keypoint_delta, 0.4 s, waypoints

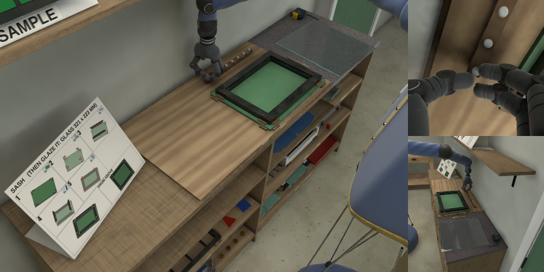R 11 1074 1369, 0 100 1, 92 1 -38, 2, tips 0 -14 159, 15 13 160, -15 7 159. Base. Camera 1124, 0 73 69, 100 0 0

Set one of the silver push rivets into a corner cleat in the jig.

R537467461504500498495500502t500501499i500499500m500500500 B500500500
